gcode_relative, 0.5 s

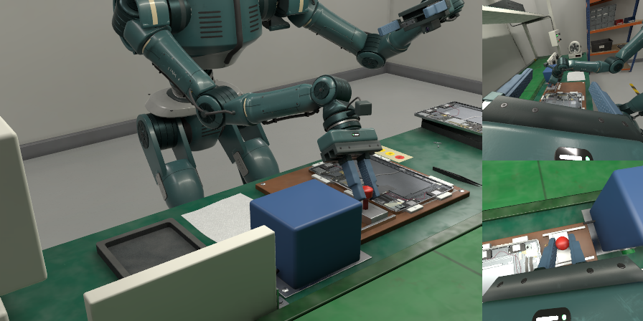R 687 -84 62, 65 -16 -74, -5 -98 18, 24. L 477 235 308, 21 -97 -9, -90 -16 -41, 110. Camera 1320 -754 514, -78 50 -39, 55 83 -4

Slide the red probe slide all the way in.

T1 G91 G1 X0.0 Y17.4 Z0.0 A0.0 B0.0 C0.0 S0.0
